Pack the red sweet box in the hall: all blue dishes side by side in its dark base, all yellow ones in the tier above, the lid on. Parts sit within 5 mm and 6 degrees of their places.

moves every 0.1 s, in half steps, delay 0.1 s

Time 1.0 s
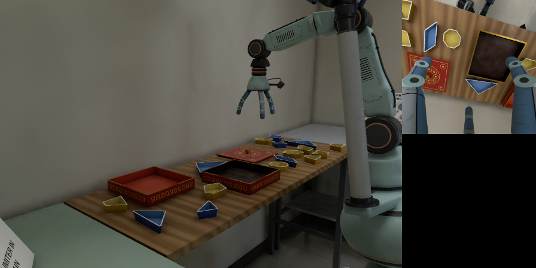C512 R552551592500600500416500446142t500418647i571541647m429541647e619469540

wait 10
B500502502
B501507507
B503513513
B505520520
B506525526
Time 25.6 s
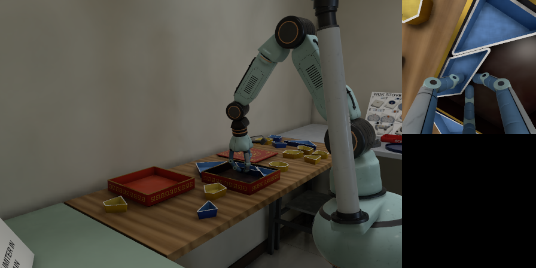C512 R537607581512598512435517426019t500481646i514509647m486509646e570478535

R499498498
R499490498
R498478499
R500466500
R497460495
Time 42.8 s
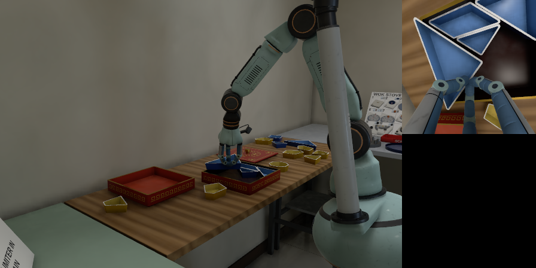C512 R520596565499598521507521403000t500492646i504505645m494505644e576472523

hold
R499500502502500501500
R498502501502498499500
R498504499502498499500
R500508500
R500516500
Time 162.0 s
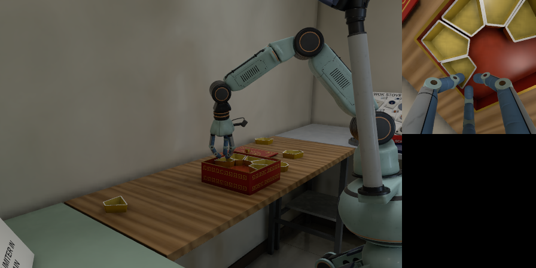C512 R517587576508598516468518407020t500481646i515509646m485509647e590483561

R538484604501498498500
R543496611
R541500608500498500500
R541500610
R543500611
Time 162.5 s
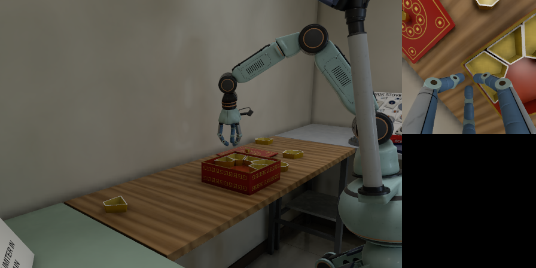C512 R526583601508598515469517406020t500481646i515509646m485509647e596481569

R539500608502500501500
R538500605
R535500592502498501500
R529500576
R520500555
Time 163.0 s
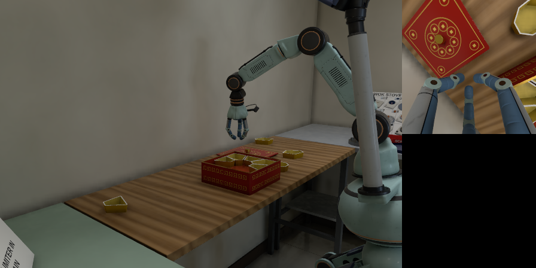C512 R538583632507599515470517406020t500481646i515509646m485509647e600483580

R513500537
R506500518
hold
R500500500
hold
B500499500
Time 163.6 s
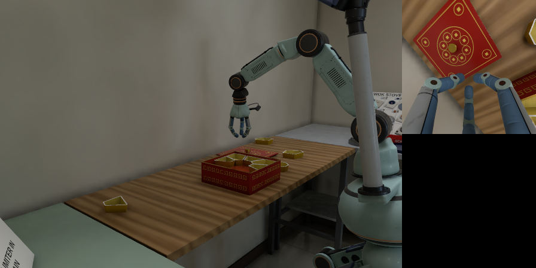C512 R541583639507598516470518406020t500481646i515509646m485509647e600484582

B499495500
B498488500
B498480500
R503500503 B497474500
B496471500
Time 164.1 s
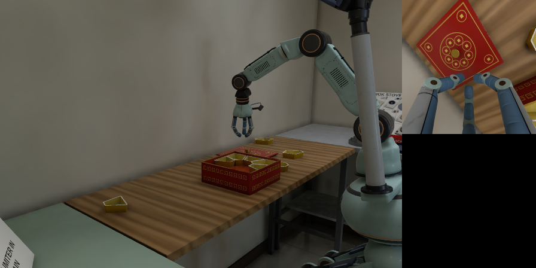C512 R547583644507598516470518406020t500481646i515509646m485509647e606484587

B496470500
B496473500
B497479500
B498486500
hold
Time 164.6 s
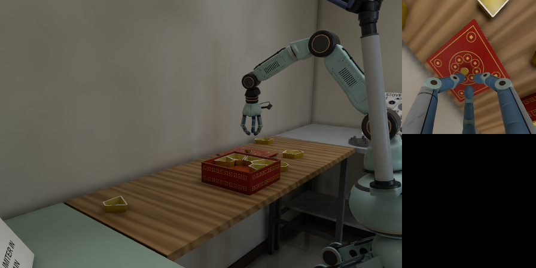C512 R558583653507598516470517406020t500481646i515509646m485509647e617484595

hold
hold
hold
hold
hold
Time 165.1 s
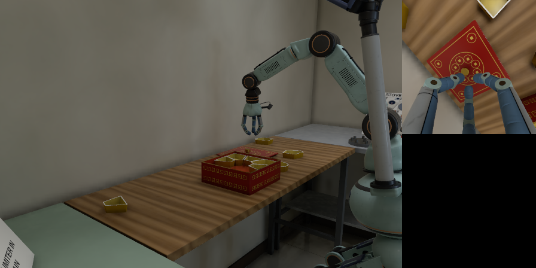C512 R557583653507598516470518406020t500481646i515509646m485509647e616484595

hold
R505500514
R512500532
R520500555
R528502574
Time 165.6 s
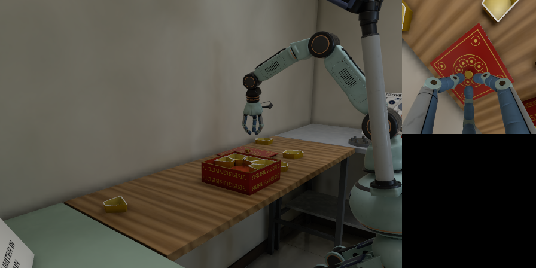C512 R560583660507598516470518406020t500481646i515509646m485509647e617485598

R534502590
R536502599499498502500
R537506601
R538510604
R537512601
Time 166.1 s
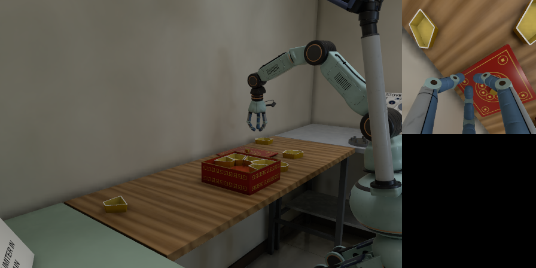C512 R570584686506599515471516406020t500481646i515509646m485509647e617494611

R538516604502498501500
R536524599
R535532594
R527540576
R518544555
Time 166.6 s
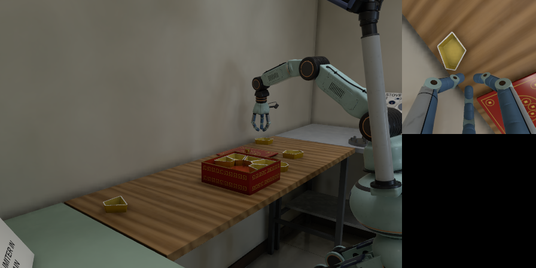C512 R580592712506599515472516405020t500481646i515509646m485509647e618511628

R510538532
R505530514
R501516504501500502500
R499506502
hold
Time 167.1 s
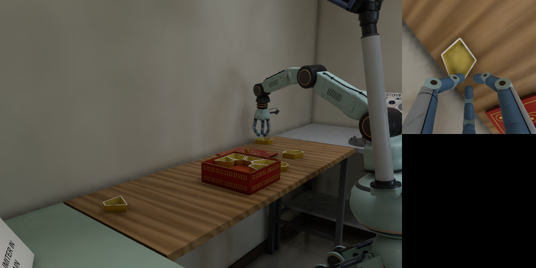C512 R582598716505599516472516406020t500481646i515509646m485509647e618516631

hold
R496504501
R493508504
R490514508500498500500
R490516508
R492518506
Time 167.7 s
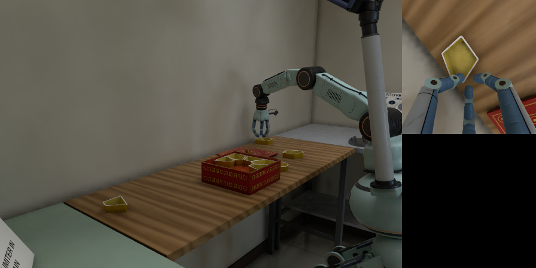C512 R580601718504599516472516405020t500481646i515509646m485509647e617520633

R497524503
R499526502
R500530500
R500526500
R500518500
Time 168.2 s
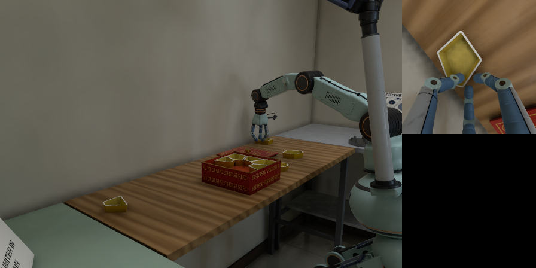C512 R579608718504599516473516405020t500481646i515509646m485509647e616523634

hold
hold
R500500500t500505500i497497500m505498500
hold
Rt500505500i497498500m505497500
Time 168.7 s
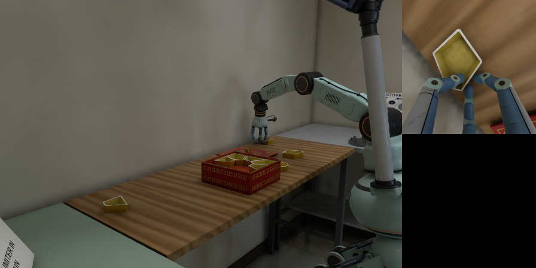C512 R579609718504599516472516405014t500485647i513508646m487508647e616524634

Rt500505500i496498500m505497500
Rt500505500i496498500m505497500
Rt500505500i496498500m505497500
Rt500499500i496498500m505496499
Rt500502499i499499500m502498499
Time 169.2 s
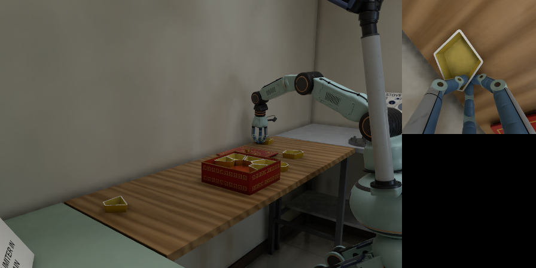C512 R579609718504599516472517405004t500489648i509506647m493505648e616524634

Rt500510495i491494494m511492492
Rt500518490i482489486m520488484
Rt500523486i476486480m525484478
R500496500i477486482m524485480
R499482498t500521487
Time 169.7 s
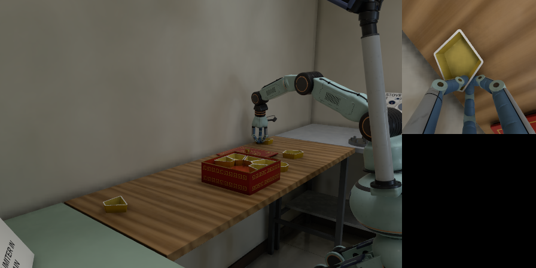C512 R579609718504599516472516405000t500491646i506504645m496504646e616523634

R497462489500502500500
R490442466501510498500
R482430443501516498500
R471434416500524500500
R467450398500528500500
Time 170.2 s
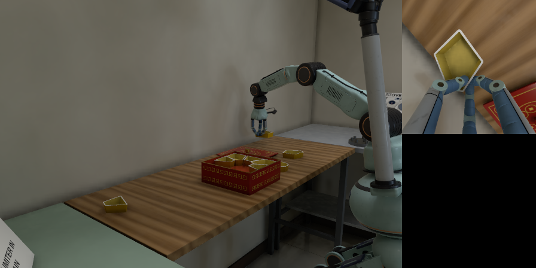C512 R575594706506599516461517409000t500491646i506504645m496504646e616509625

R464460389500532500500
R462470386498534499500
R463480384498534499500
R461486384498532499500
R459490381498534499500
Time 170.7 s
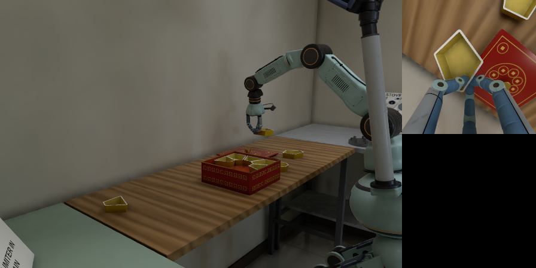C512 R566587678510598514438517424000t500491646i506504645m496504646e614495610

R461492382498534499500
R461496382498534499500
R461498384498534499500
R459500381498534499500
R460500379498534499500
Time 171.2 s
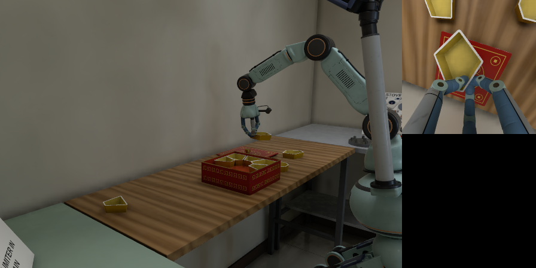C512 R554585642515598510415518450000t500491646i506504645m496504646e612486594

R461500382498534499500
R459500381498534501500
R459500381498534501500
R459500381498534499500
R459500381498534499500
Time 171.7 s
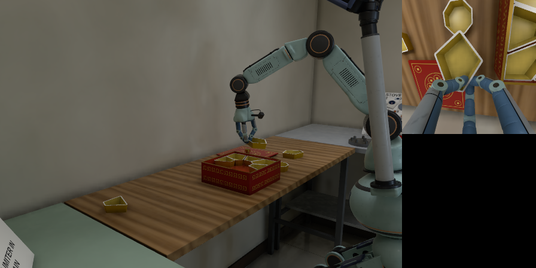C512 R543585610517598504404518480000t500491646i506504645m496504646e608485584

R461500382498534501500
R463500384498534501500
R461500382498534499500
R459502381498534499500
R460502386498534501500
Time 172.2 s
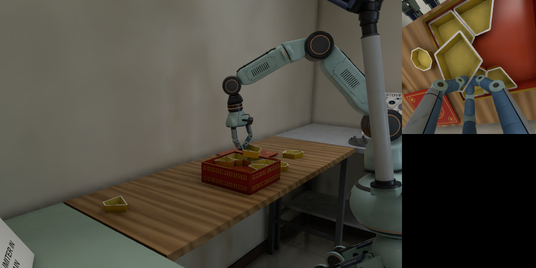C512 R532585577518598499402518512000t500491646i506504645m496504646e601488573

R467500400498530501500
R471502414498524501500
R477504438498518501500
R486506459498512499500
R493504480498506499500
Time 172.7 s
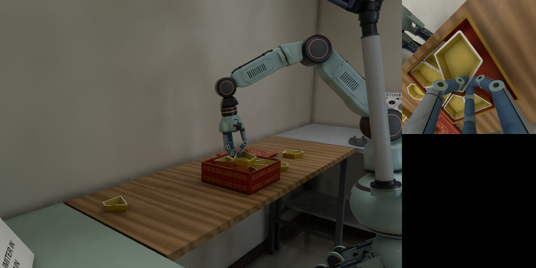C512 R525586556517598495407518531000t500491646i506504645m496504646e596492566

hold
hold
hold
R502502499496500501500
R505504495493502502500
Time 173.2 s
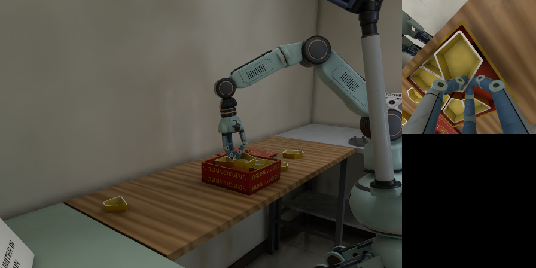C512 R525586555517598493407518532000t500491646i506504645m496504646e595492566

R508504494491504504500
R510506492489504503500
R508508494491502502500
R503512497
R501518498498500499500
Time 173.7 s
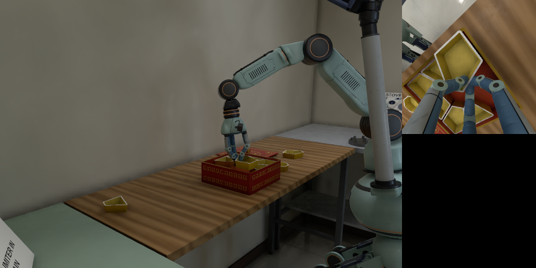C512 R527588553514598486407518533000t500491646i506504645m496504646e597490567

R500524500
R500528500
R501528498
R501524496
R501522496
